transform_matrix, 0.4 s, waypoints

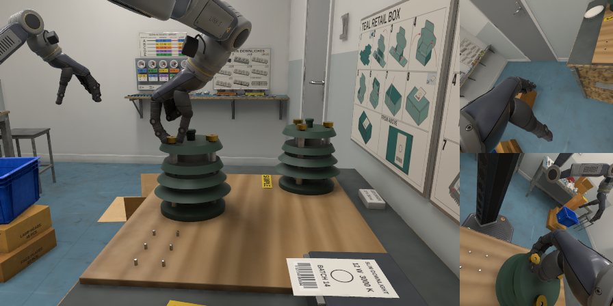R 410 -225 183, 0 0 -100, -42 91 0, 15, tips 14 31 124, 24 60 125, 5 62 125, -10 43 56, -22 42 51. L 435 274 224, 0 0 -100, -100 0 0, 96, tips 15 12 123, 21 -106 124, 4 -106 125, -13 -107 122, -28 -104 102. Base. Camera 1 -786 321, 69 68 -25, 70 -72 0
right matrix: -0.906 -0.424 -0.001 0.410 -0.424 0.906 0.003 -0.225 0.000 0.003 -1.000 0.183; gripper: 0.015; thumb: 0.014 0.031 0.124; index: 0.024 0.060 0.125; middle: 0.005 0.062 0.125; ring: -0.010 0.043 0.056; little: -0.022 0.042 0.051
left matrix: 0.000 -1.000 -0.002 0.435 -1.000 0.000 0.001 0.274 -0.001 0.002 -1.000 0.224; gripper: 0.096; thumb: 0.015 0.012 0.123; index: 0.021 -0.106 0.124; middle: 0.004 -0.106 0.125; ring: -0.013 -0.107 0.122; little: -0.028 -0.104 0.102
base: 0.000 0.000 0.000

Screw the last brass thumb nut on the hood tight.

right matrix: -0.914 -0.405 -0.001 0.410 -0.405 0.914 0.000 -0.225 0.001 0.001 -1.000 0.183; gripper: 0.000; thumb: 0.020 0.045 0.120; index: 0.022 0.053 0.122; middle: 0.005 0.055 0.122
left matrix: 0.000 -1.000 -0.001 0.436 -1.000 0.000 0.000 0.274 0.000 0.001 -1.000 0.224
